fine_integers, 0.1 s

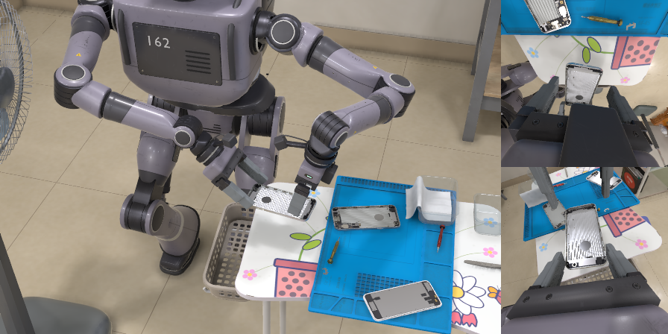R 367 256 105, 7 77 -63, 100 -10 -1, 77. L 386 375 135, -3 -26 -97, 99 -12 0, 94. Camera 1627 639 1293, -73 -23 -65, -28 96 -2
36750,25569,10513,-17841,-16108,-8389,7709,38555,37530,13485,22137,19542,-2914,9374

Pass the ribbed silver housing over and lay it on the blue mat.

36728,25559,10492,-17848,-16102,-8385,6774,38414,37504,13085,22137,19543,-2915,9400
